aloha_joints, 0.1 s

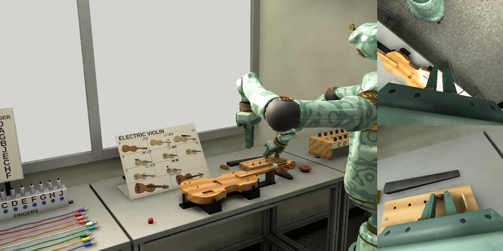R joints 86 38 -124 75 -163 53 94, 633 -361 55, 64 -30 -71, -43 -90 0, 20. L joints 105 63 -88 114 140 -121 97, 420 300 314, -1 0 -100, -7 100 0, 13. Torso joints 370. Base. Camera -132 1429 684, 57 -79 -23, -82 -58 -3
[1.830, 1.094, -1.533, 1.985, 2.445, -2.116, 1.700, 0.12, 1.494, 0.656, -2.162, 1.304, -2.851, 0.934, 1.642, 0.19, 0.370, 0.000, 0.000, 0.000]

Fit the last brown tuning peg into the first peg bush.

[1.831, 1.094, -1.533, 1.986, 2.445, -2.116, 1.700, 0.12, 1.530, 0.679, -2.163, 1.348, -2.839, 0.958, 1.615, 0.00, 0.370, 0.000, 0.000, 0.000]
